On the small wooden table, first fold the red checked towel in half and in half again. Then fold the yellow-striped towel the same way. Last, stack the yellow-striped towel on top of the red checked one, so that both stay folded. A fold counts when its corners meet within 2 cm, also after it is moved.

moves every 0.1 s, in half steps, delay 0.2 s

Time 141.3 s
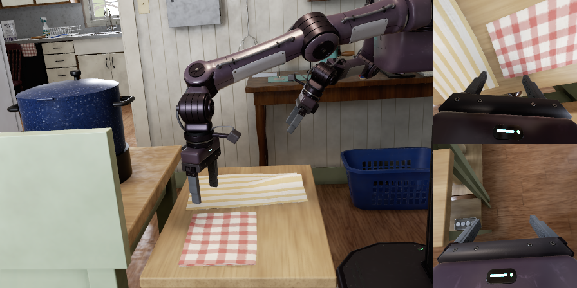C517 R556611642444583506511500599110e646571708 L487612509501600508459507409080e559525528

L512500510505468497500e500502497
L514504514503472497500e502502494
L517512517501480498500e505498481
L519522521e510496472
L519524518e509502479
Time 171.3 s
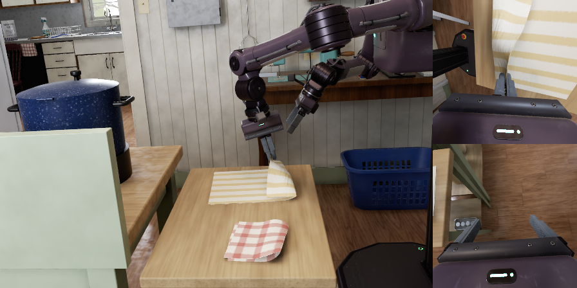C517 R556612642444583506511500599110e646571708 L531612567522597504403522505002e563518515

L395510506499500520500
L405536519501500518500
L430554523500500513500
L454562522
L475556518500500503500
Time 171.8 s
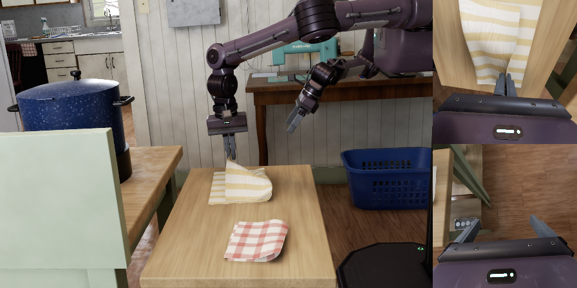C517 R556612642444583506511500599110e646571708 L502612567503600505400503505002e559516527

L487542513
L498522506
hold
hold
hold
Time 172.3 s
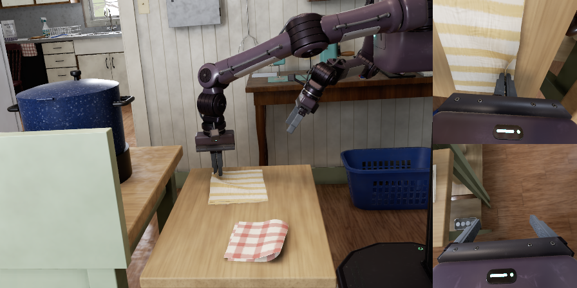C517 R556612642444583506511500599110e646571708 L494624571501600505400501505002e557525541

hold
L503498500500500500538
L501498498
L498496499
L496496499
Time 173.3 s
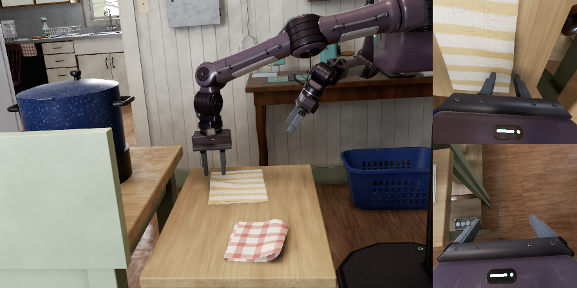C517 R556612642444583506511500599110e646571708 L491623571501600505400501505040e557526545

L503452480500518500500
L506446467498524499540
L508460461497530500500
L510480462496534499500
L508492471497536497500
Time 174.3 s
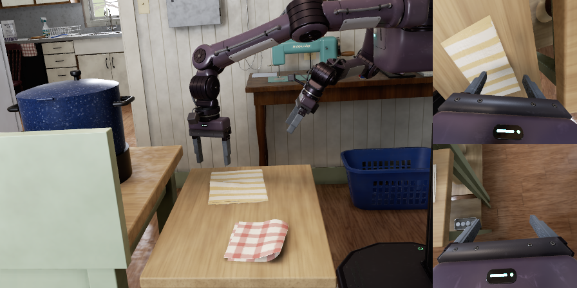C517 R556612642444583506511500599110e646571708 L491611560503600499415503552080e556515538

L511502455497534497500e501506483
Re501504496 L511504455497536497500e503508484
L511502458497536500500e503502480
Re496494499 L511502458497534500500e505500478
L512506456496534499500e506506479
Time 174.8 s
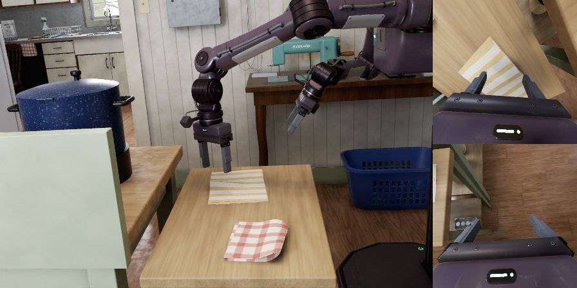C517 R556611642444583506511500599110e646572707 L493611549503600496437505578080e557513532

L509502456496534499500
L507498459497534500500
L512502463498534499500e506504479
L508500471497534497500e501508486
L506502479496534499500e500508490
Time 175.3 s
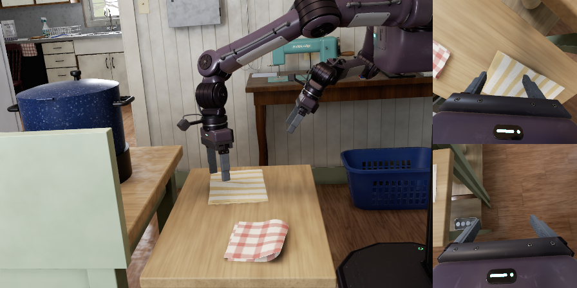C517 R556611642444583506511500599110e646571708 L495613537502600492466508594080e559511524

L505500484497536500500
L507500482497534500500
L508506471497524500500e507510485
L508510461498514499500
L510520459498508499500
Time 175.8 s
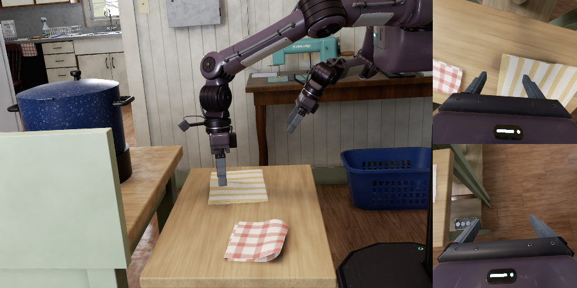C517 R556611642444583506511500599110e646571708 L497613531499599489497511599080e561511519

L507526472
L507518485
hold
hold
hold
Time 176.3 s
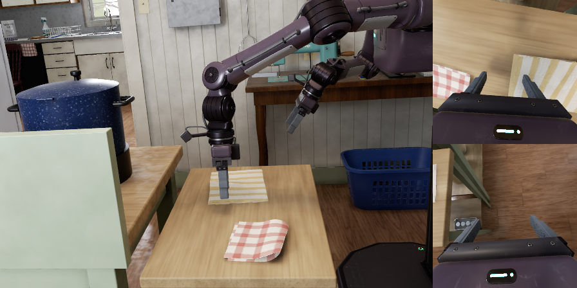C517 R556611642444583506511500599110e646571708 L498618523500599488502512599080e563515515

hold
hold
L502496501
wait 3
L505512504500498500500
L506524505
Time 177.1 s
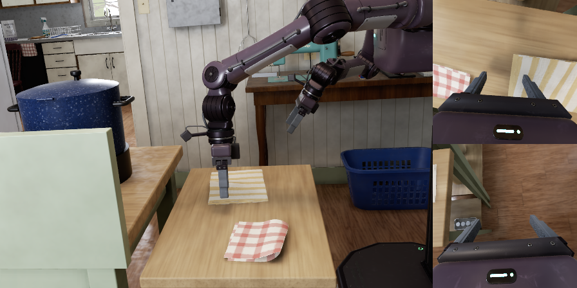C517 R556611642444583506511500599110e646571708 L498618524499599488502512599080e563514515

L506530502500498500500
L504528501
L503520500
L504510501500498500500
L518504499500486500500
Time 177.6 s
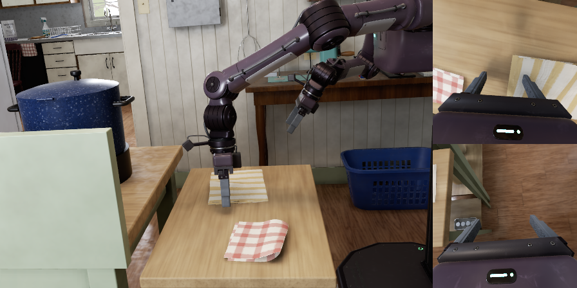C517 R556611642444583506511500599110e646571708 L499625524500599488501512599080e562518517

L532504498500474500500
L544504497500468500500
L548504495498468499500
L553502494498468499500
L557504497498468499500
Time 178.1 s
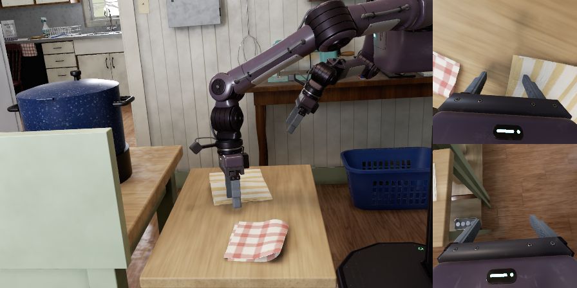C517 R556611642444583506511500599110e646571708 L505625524501599489482511598080e564519512

L557504497498468499500
L561502495500468497500
L563504494500466497500
L564504497498466499500
L565502498497468497500
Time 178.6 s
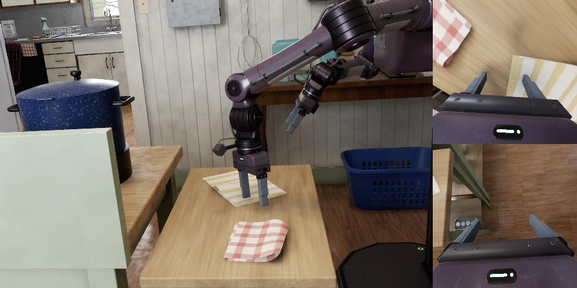C517 R556612642444583506511500599110e646571708 L518626523505599491453510588080e571518501

L565502498498468496500
L565504498500468497500
L565504498500468497500e524498476
L565504498498468496500
L564504500498468496500
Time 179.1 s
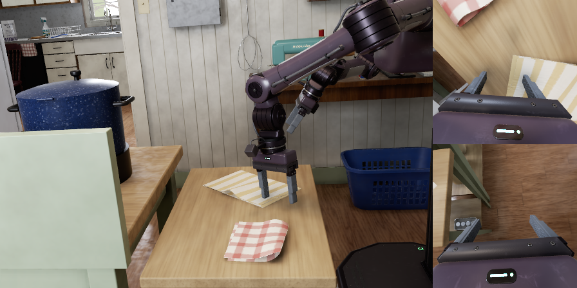C517 R556612642444583506511500599110e646571708 L534626523507599493429510569080e580519492

L563504502500468497500
L561504500498468499500
L560506502502466504500
L557510502505466509500
L554512503506468512500
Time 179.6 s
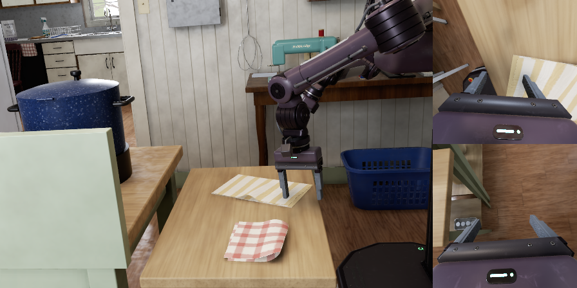C517 R556612642444583506511500599110e646572708 L549626524508600496411509545080e589519484

L552512503506468515500
L547510505503468515500
L543512504503470515500
L534514502504482524500
L531516499503492531489
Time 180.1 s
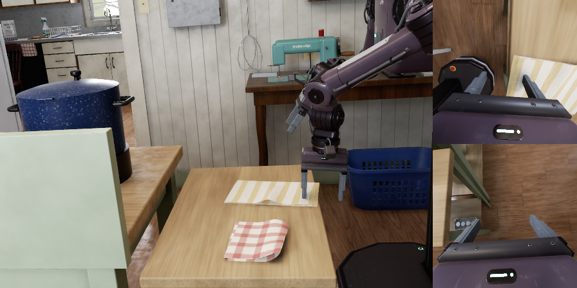C517 R557611642444583506511500599110e646572707 L561628525492600501402492516081e606519476

L517516498503498531500
L503512500503500531479
L493510502503500531500
L489508501503500531470
L492506501503500531500
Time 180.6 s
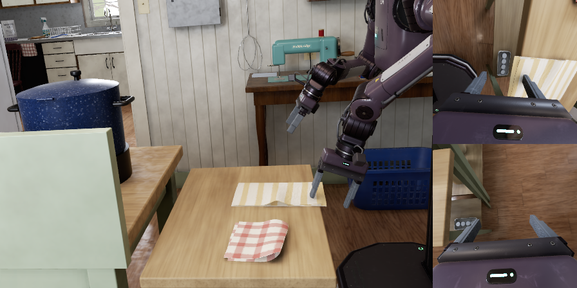C517 R557611642444583506511500599110e646572707 L564630525463593504408463509077e622517472

L496508499503500531484
L496508499503500531500
L498508499502502530489
L494506498502500530500e463536511
L497506497502500527483
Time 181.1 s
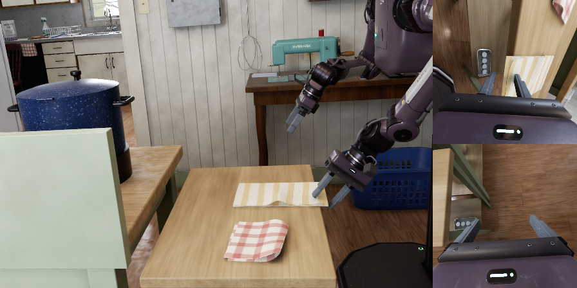C517 R557612642444583506511500599110e646572707 L559630526435576507424435507036e622519472

L496496499502500517500
L498496499499500502480
L496490499
L493490499
L490492500
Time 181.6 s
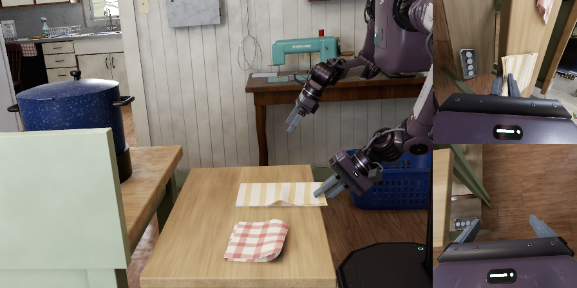C517 R556612642444583506511500599110e646571707 L558627526423563508437423506009e617525473

L496496499
L497496500
L499496502500500500500
L502498501
hold
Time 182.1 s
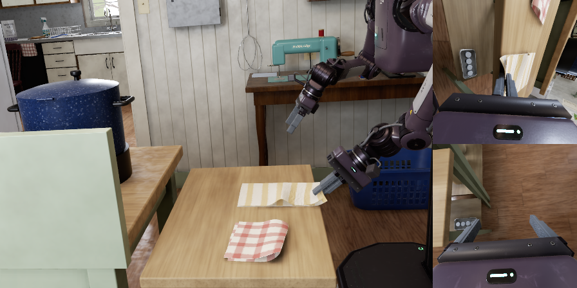C517 R556612642444583506511500599110e646572707 L556625526424564508436423506004e619522473

hold
L502500501498500490500
L500498503497500482500
L497494503497502475500
L497494503495502468500
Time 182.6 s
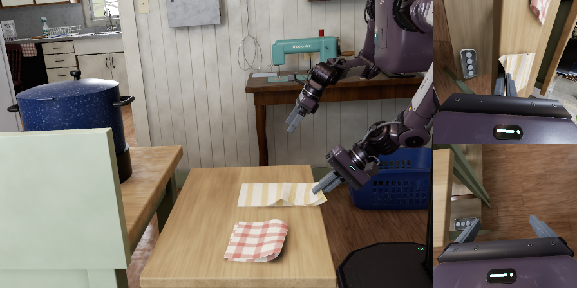C517 R556611642444583506511500599110e646571707 L556624526426567507434425507004e620521473

L497492503496502463500
L496492505496502461500
L496490502494502459500
L497490500493500461500
L496488499494500462500
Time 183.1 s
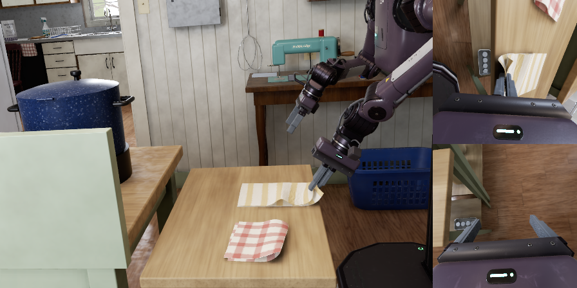C517 R556611642444583506511500599110e646571707 L554622526449586505415448510003e626515472

L494486501493500464500
L494486501492500463500
L493486502494500462500
L492486504494500462500
L491486505493500464500
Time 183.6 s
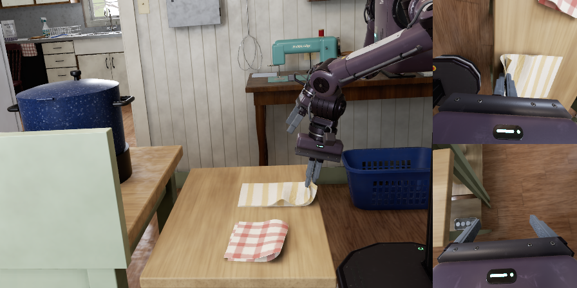C517 R556611642444583506511500599110e646571708 L552619526481598500403481513003e612519474

L489486504493500464500
L489486507496500463500
L488488508496500463500e418482552
L485486509495500465500e410454564
Re503502497 L467476509494500475500e419452566
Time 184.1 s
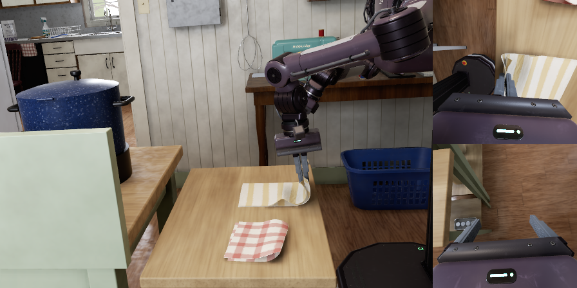C517 R556611642444583506511500599110e646571708 L549616528516599496402516513003e592523483

L456474513497500485500e434460563
L448478517e447466560
L441486517e455478556
L436498513501500508500e469494542
L434512509502500520500e486504524
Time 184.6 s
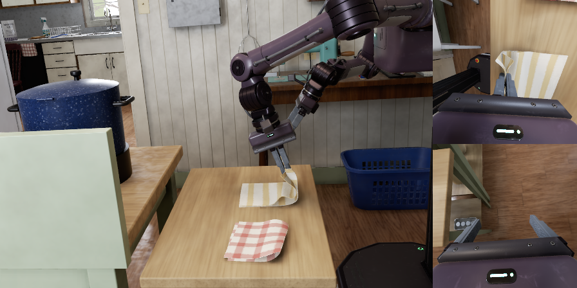C517 R556611642444583506511500599110e646571708 L538611531532594493406533512003e572512500

L436526503503500525500
L444538499505500529500
L457544496505500529500
L469542493503500525500
L481534495502500520500
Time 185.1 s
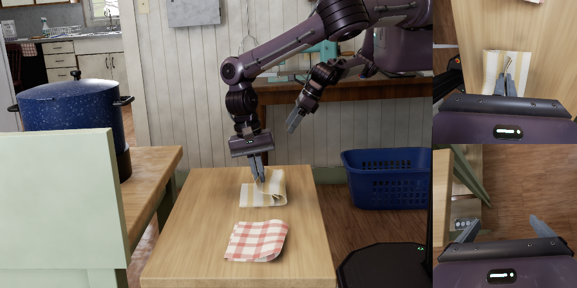C517 R556611642444583506511500599110e645570708 L521617532513599496402514513003e569513505

L487524497502500514500
L496512499
hold
L502498501
hold
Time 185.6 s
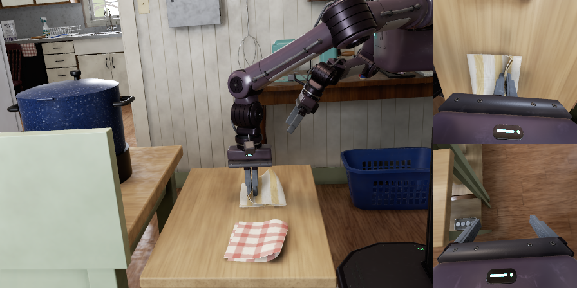C517 R556611642444583506511500599110e646570708 L516624531501600497401501513003e571517501

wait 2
L510488498501500496500
L519474495502500491500
L531462494503500487500
L541454494504500485500
L546452493508500486500
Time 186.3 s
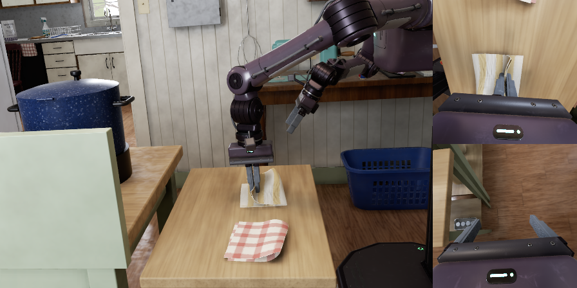C517 R556612642444583506511500599110e646570708 L519621530505600498401506513003e572516500

L552456493512500489500
L551464494511500496500
L545474498509498502500
L537482499507498503500
L528488500507500503500
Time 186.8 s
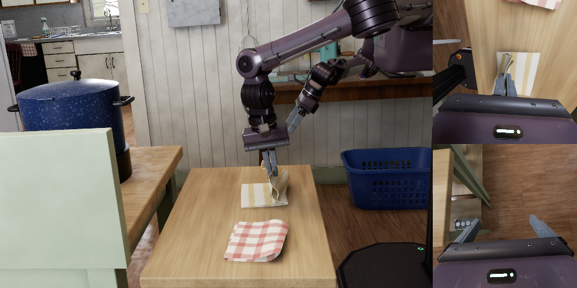C517 R556611642444583506511500599110e646570708 L531610528513599507402512514003e580512492

hold
L504496501
hold
hold
hold
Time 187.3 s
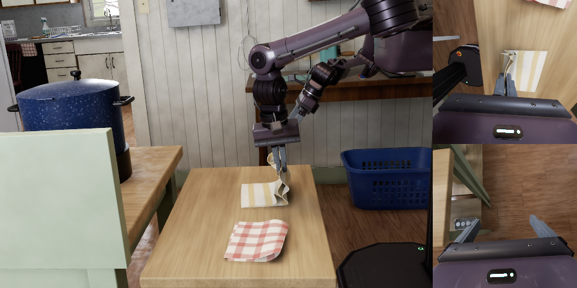C517 R556612642444583506511500599110e646570708 L536608528511599511401510514003e587511486

hold
L509502502499498507500
L514504501497496516500
L522504502497494523500
L526506503496494527500
L527508504495492532500
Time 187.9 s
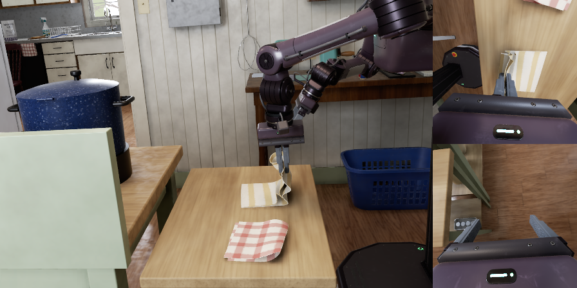C517 R556612642444583506511500599110e646570708 L537609528503599509401502512003e590512483

L527510504497492533500
L530512504497494533500
L530514504497494533500
L530516504498496534500
L529518503500498536500
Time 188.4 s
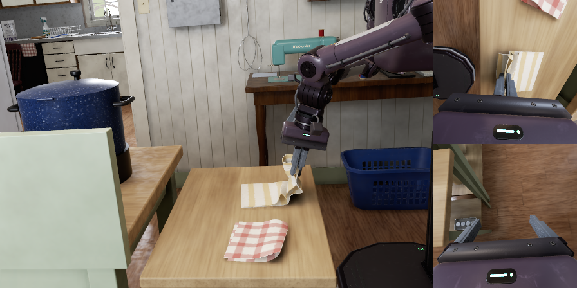C517 R556611642444583506511500599110e646570708 L545612529473596505404473506003e608515475

L527518501500498536500
L524518502501498534500
L520518501501500531500
L518520499499500530500
L518522499500498528500
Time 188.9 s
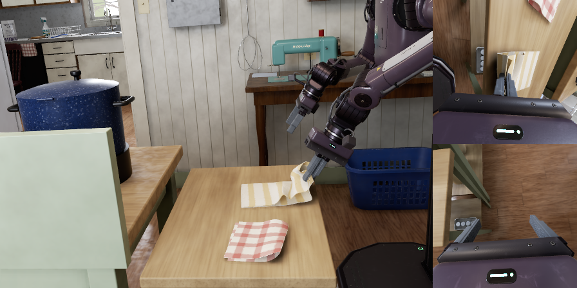C517 R557611642444583506511500599110e646570708 L552617529445583503417445503003e626516472

L520524498500498528500
L517524498500498526500e438542514
L511518499501498521500e448544514
L508512499500498516500e467538512
L504506501499498507500
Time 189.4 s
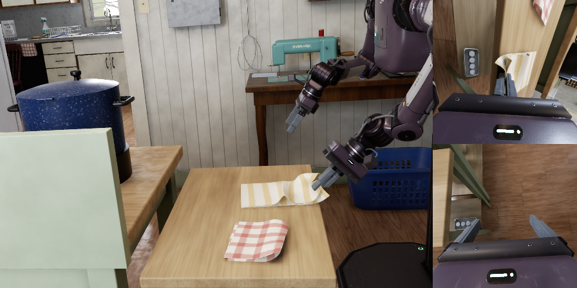C517 R556612642444583506511500599110e646571708 L557624529427568503432426502003e617521473

L502504501
hold
hold
L510514500503502497536
L518524499
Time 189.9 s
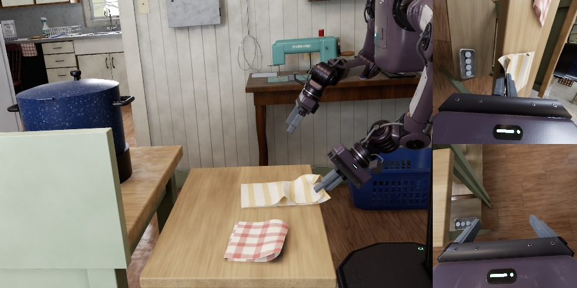C517 R556612642444583506511500599110e646571708 L558625529423564502436423502004e613526475

L516518500500502497500e502510501
Le510502498
hold
L499496502
hold
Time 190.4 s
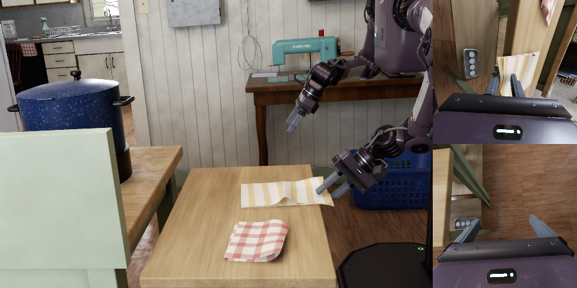C517 R556611642444583506511500599110e646571708 L560628528424565503435424503033e613528475

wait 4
L500498503
hold
hold
hold
L502498504500500500496
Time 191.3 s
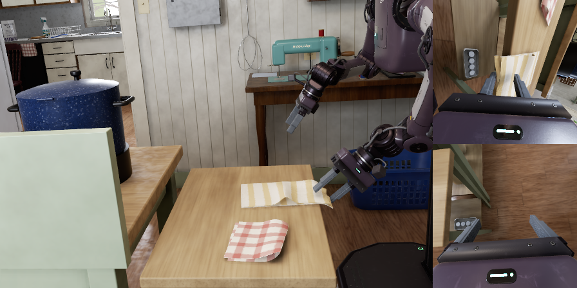C517 R556611642444583506511500599110e646571708 L560628528424565503435424503040e614528475

L504498511500500500493
L506502518e496518505
L508504522e498524506
L508504522
L506502518
L501498511500500500482
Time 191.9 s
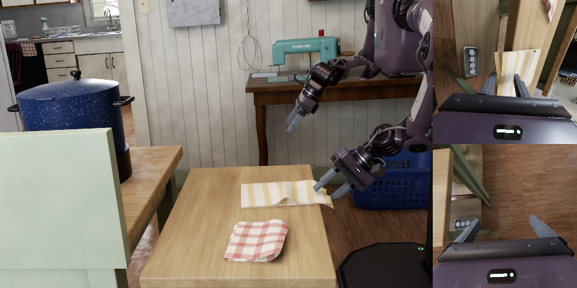C517 R556612642444583506511500599110e646571707 L561628532424565503435424503040e613531475

L495492506500500500467
L492486504
L497492500
L497492500
L499492502
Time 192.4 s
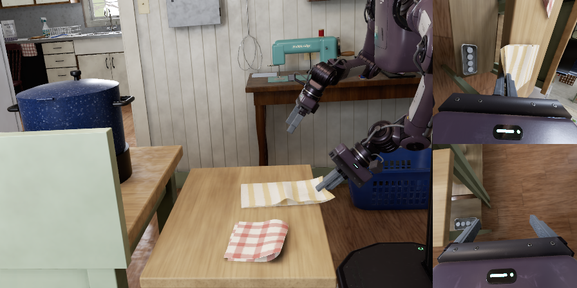C517 R557611642444583506511500599110e646571708 L560627534424564503436423502003e612532476

L500492500
L502492501
hold
L502498501
hold
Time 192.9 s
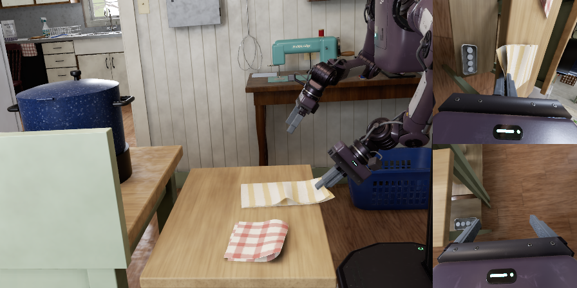C517 R556612642444583506511500599110e646571707 L560625534424565503435424502003e613530475

hold
L500498503501500493500
L499494502500500484500
L497490503499500476500
L497490503500500472500
L496490502499500469500
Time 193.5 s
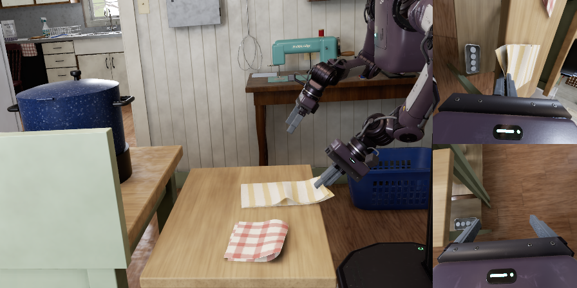C517 R556611642444583506511500599110e646571708 L559624535429571503429429503003e615527474

L497490503499502469500
L499490502499502469500
L498490499499500466500
L497490497498500465500
L497490497497500462500
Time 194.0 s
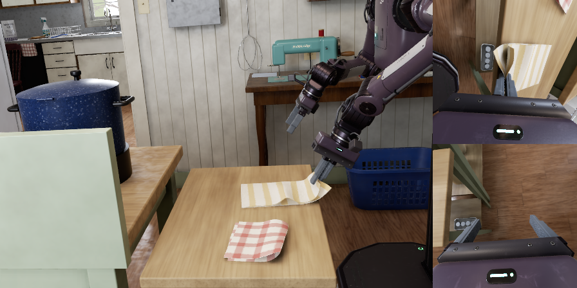C517 R556612642444583506511500599110e646571708 L557621535451587503413451503003e620518472

L497490500497500462500
L496488502497500462500
L495488503497500462500
L493488502498500460500
L493488502499500463500
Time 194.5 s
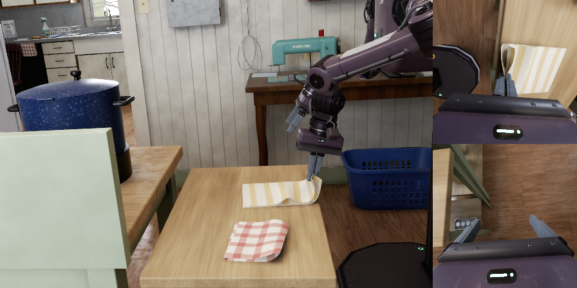C517 R556611642444583506511500599110e646571708 L555618535483599501402483503003e607521476

L490488502499500463500
L488486503499500463500e425496545
L485486506499500463500e423484551
L478482505498502468500e424470557
L463478504499500479500e431462555
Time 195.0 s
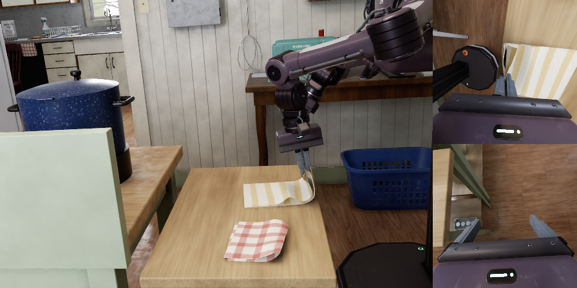C517 R556611642444583506511500599110e646571708 L552615535518598501402518503003e589523485

L448474504499500489500e443458555
L439480505498500499500e453466549
L434490506499500507500e464470545
L433502503500500513500e472470539
L433512500501500518500e482486526
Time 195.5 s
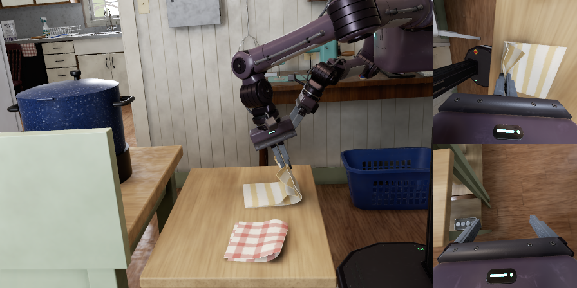C517 R556611642444583506511500599110e646571708 L538610536531595500405531503003e573514499

L436528500502500527500e495506506
L446540497502500530500e503520493
L458542497502500527500e506526489
L471540497500500523500
L480534499501500518500
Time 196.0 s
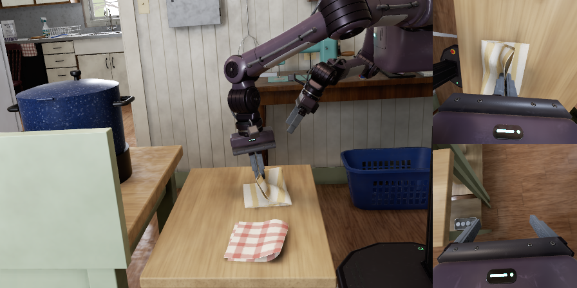C517 R556611642444583506511500599110e646571708 L521617536512599501401512503003e570512503

L490522500500500513500
L497510500
L500502500500500503500
hold
hold
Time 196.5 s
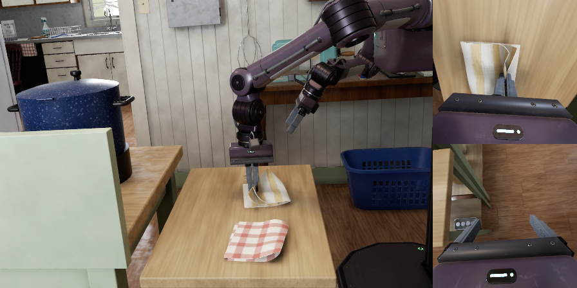C517 R556611642444583506511500599110e646570708 L517624536500600501400500503003e571516501

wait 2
L512492502499498494500
L522484502500498487500
L532478502499498479500
L537478502500498474500
L539482503500498474500
